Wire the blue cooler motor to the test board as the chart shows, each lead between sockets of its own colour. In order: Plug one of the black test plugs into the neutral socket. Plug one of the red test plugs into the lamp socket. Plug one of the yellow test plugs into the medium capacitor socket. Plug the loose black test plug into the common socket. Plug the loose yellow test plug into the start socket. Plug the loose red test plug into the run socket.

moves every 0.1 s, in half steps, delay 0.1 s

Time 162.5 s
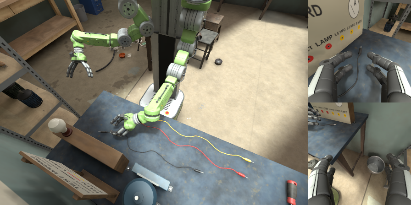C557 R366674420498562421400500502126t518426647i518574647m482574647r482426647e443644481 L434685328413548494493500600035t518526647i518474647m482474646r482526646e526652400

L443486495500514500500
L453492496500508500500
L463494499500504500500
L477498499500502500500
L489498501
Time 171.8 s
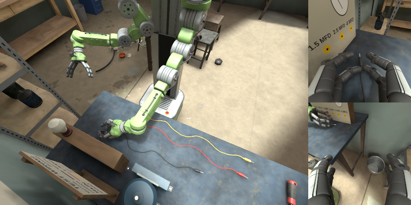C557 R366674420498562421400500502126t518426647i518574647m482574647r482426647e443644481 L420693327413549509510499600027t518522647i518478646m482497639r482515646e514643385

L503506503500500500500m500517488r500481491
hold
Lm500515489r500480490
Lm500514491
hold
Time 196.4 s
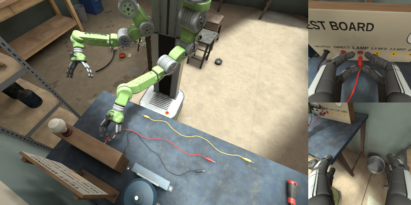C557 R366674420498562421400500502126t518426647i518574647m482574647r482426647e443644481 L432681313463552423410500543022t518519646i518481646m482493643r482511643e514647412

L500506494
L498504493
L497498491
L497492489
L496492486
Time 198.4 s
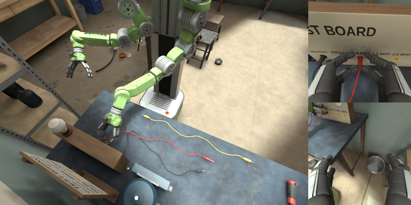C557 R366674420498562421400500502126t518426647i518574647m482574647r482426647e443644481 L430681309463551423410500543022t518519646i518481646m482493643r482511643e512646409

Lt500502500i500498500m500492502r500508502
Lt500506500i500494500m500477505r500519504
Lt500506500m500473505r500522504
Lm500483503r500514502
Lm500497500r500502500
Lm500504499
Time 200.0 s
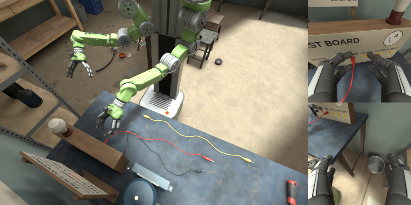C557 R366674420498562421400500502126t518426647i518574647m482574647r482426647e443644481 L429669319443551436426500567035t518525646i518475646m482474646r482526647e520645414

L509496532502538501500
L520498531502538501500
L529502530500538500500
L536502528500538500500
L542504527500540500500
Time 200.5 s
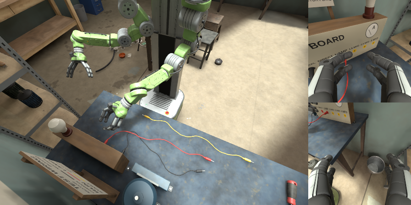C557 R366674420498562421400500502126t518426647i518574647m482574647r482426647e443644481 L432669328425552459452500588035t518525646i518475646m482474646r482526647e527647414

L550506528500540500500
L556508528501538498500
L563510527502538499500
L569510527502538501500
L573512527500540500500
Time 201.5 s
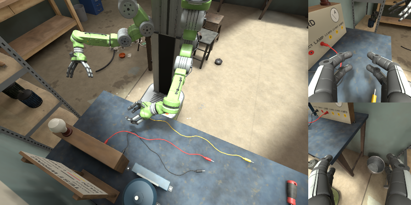C557 R366674420498562421400500502126t518426647i518574647m482574647r482426647e443644481 L466674345416552516519501598035t518525646i518475646m482474646r482526647e539646409

L583524523501536496500
L578526518501532498500
L558530509501520498500
L534532504501510496500
L516526503
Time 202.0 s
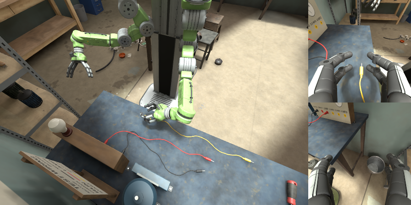C557 R366674420498562421400500502126t518426647i518574647m482574647r482426647e443644481 L484681350423552536543500590035t518525646i518475646m482474646r482526647e542644403

L506514502501502498500
hold
hold
hold
L499506504t500495500i500504500m500505500r500495500
L498516506
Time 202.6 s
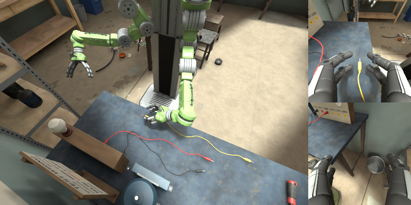C557 R366674420498562421400500502126t518426647i518574647m482574647r482426647e443644481 L485684350423553537544500590033t518524646i518475646m482475646r482525647e542644403

L498528506500502500500i500504500r500495500
L499536504t500499500i500501500m500501500r500499500
L499536504t500491497i500513496m500513496r500486495
L499530502t500499500i500502500m500502500r500498500
L501518502t500494498i500509497m500510497r500490497
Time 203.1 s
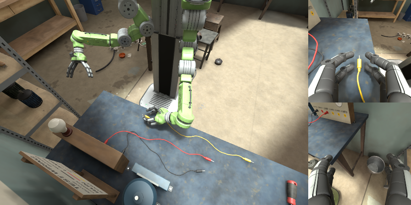C557 R366674420498562421400500502126t518426647i518574647m482574647r482426647e443644481 L484692351424552538545500590015t518516645i518485645m482485645r482514644e542648402

L501508502t500503502i500496502m500496502r500505502
L501504502m500496502
Lr500506502
Lm500494502r500507502
Lm500493502r500507503
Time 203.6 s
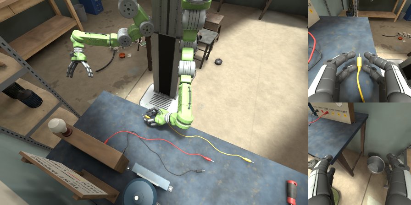C557 R366674420498562421400500502126t518426647i518574647m482574647r482426647e443644481 L484693350424552538544500590021t518518647i518481646m482485645r482516645e542648402

Lm500511499r500489499
Lm500520491r500481491
hold
Lm500513492
Lr500488494
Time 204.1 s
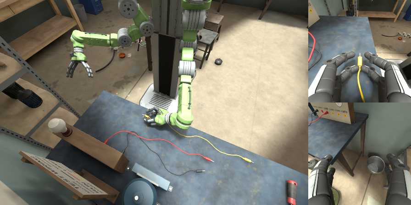C557 R366674420498562421400500502126t518426647i518574647m482574647r482426647e443644481 L484693351424553538544500590021t518518647i518481646m482492643r482510643e542648402

Lm500511494
hold
hold
Lr499488495
Lm500511495r499489495
hold
hold
Lm500518490r500482490
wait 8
L501488502
L496472501500498500500
L478452495500488500500
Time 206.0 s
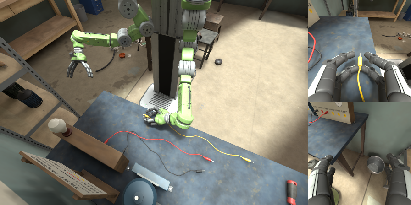C557 R366674420498562421400500502126t518426647i518574647m482574647r482426647e443644481 L483690350423553537543500590021t518519647i518481646m482492643r482510643e542647403

L459444492500478500500
L448450486500470500500
L445462481500464500500
L444472477500462500500
L442478478499462502500
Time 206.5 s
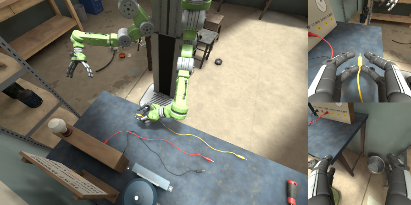C557 R366674420498562421400500502126t518426647i518574647m482574647r482426647e443644481 L468679345416553513515499599021t518519647i518481646m482492643r482510643e540647410

L439482479499462502500
L439482481499462502500
L436484485498462499500
L435488486498460499500
L433490488500460500500
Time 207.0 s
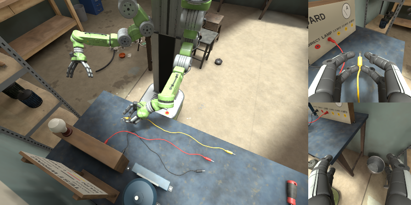C557 R366674420498562421400500502126t518426647i518574647m482574647r482426647e443644481 L453676339417554487484500599021t518519647i518481646m482492643r482510643e537649418

L435492488499462502500
L434492490498462501500
L433494492498462499500
L435496493500462500500
L437496493500462500500
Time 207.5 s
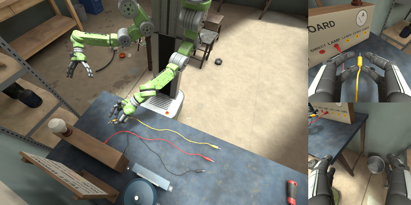C557 R366674420498562421400500502126t518426647i518574647m482574647r482426647e443644481 L435674336426554460452500588021t518519647i518481646m482492643r482510643e531649420

L441500495500460500500
L444502493498460501500
L449504495498462499500
L454504494500462500500
L458506493500462500500
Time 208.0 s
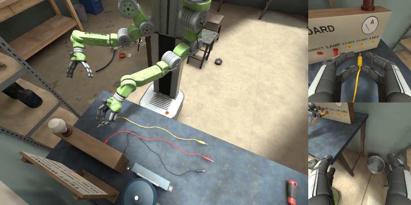C557 R366674420498562421400500502126t518426647i518574647m482574647r482426647e443644481 L420675333446553435423499564021t518519647i518481646m482492643r482510643e518646419

L461508492500464500500
L459510492500468500500
L459514490498474499500
L466514489498484499500
L474514488500492500500
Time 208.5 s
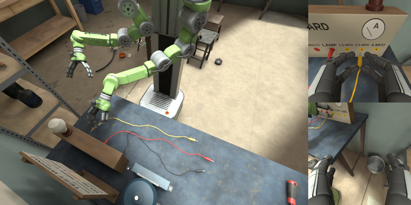C557 R366674420498562421400500502126t518426647i518574647m482574647r482426647e443644481 L410678329462553424411501545021t518519647i518481646m482492643r482510643e502642415

L488510490
L497504495
L502500499
hold
hold
hold
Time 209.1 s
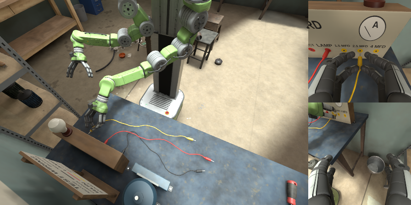C557 R366674420498562421400500502126t518426647i518574647m482574647r482426647e443644481 L408680328462553424410500545021t518519647i518481646m482492643r482510643e500641413

L499498496499498502500
L497500491
L497502491500498500500
L499502491
L498506493
L498506493
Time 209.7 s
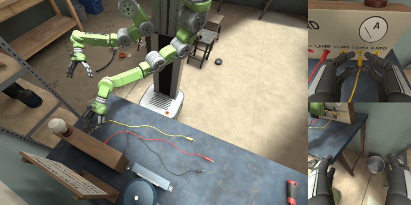C557 R366674420498562421400500502126t518426647i518574647m482574647r482426647e443644481 L407681326463553424410500543021t518519647i518481646m482492643r482510643e497640412

L500506494
L498502493
L498496493
L497492491
L496490486
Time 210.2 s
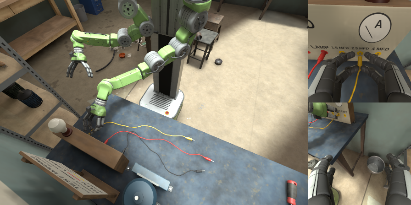C557 R366674420498562421400500502126t518426647i518574647m482574647r482426647e443644481 L406681324463553424410500543021t518519647i518481646m482492643r482510643e496639410

L495494484
L495498484
L495496482
L492496479
L492498477
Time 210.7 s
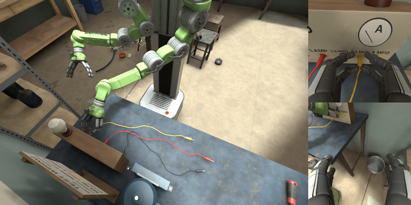C557 R366674421498562421400500502126t518426647i518574647m482574647r482426647e443644481 L405681321464554424410500543021t518519647i518481646m482492643r482510642e493637408

L495498482
hold
L499498489
L503498497
L505498504
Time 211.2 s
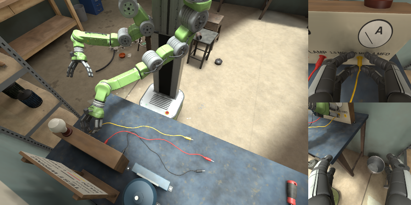C557 R366674421498562421400500502126t518426647i518574647m482574647r482426647e443644481 L405681321463554424410500544021t518518647i518481646m482492642r482510642e493637408

L506498506
L506498506
L506498506
hold
hold
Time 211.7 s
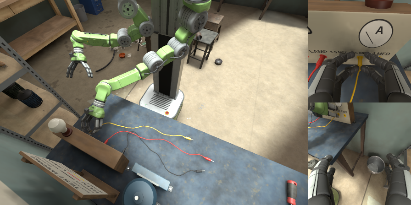C557 R366674420498562421400500502126t518426647i518574647m482574647r482426647e443644481 L405681321463553424410500543022t518519647i518481646m482492643r482510643e494639409

hold
hold
hold
hold
hold
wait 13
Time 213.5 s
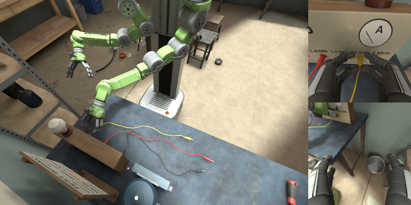C557 R366674420498562421400500502126t518426647i518574647m482574647r482426647e443644481 L405681322463553424410500543022t518519647i518481646m482492643r482510643e495639409

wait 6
Lt500502500i500498500m500493502r500509504
Lt500507500i500493500m500478504r500519505
Lm500474505r500522505
Li500495500m500482503r500514502
Lm500497500r500503500
Lm500504499r500497499
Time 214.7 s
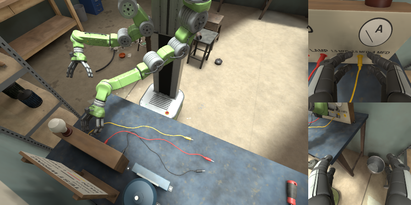C557 R366674420498562421400500502126t518426647i518574647m482574647r482426647e443644481 L405681322463553424410500543035t518525647i518475647m482470647r482529647e495639409

L504496501
L505488506
L509476513
L517460532502500501500
L526446552
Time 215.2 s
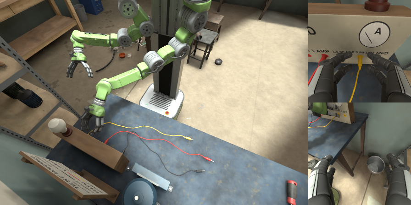C557 R366674420498562421400500502126t518426647i518574647m482574647r482426647e443644481 L406678324463553424410500543035t518526647i518474647m482474646r482526647e497639411

L535440565505500497500
L540442573510500495500
L541446577510500495500
L541452577507498496500
L538458574507498496500
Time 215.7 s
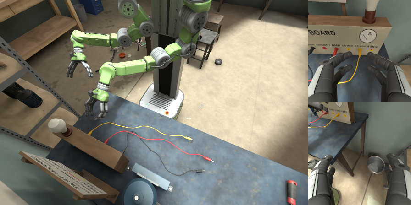C557 R366674420499562421400500502126t518426647i518574647m482574647r482426647e443644481 L416663344464559427410500544035t518526647i518474647m482474646r482526646e508639422

L534464567
L525476547
L515486526502500499500
L508494509
hold
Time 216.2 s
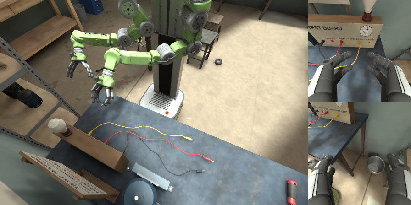C557 R366674420498562421400500502126t518426647i518574647m482574647r482426647e443644481 L422657354465561429410500544035t518526647i518474647m482474646r482526646e513639426

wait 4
L504498501
hold
hold
hold
B502506503
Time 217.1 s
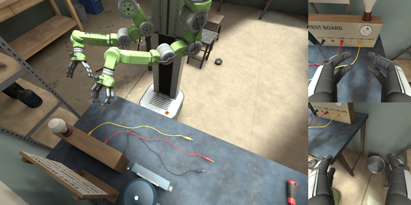C557 R366674420498562421400500502126t518426647i518574647m482574647r482426647e443644481 L422657354466562429410500543035t518526647i518474647m482474646r482526646e513639426

B505517509
B508529516
B511540522
B514549526
B516557530
